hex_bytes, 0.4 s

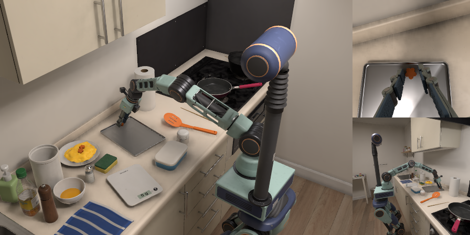R -289 1166 1742, -38 90 23, 52 0 85, 34. Base. Camera 1194, 0 55 84, 100 0 0

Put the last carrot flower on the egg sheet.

82C7F37A9800800800D42800800800
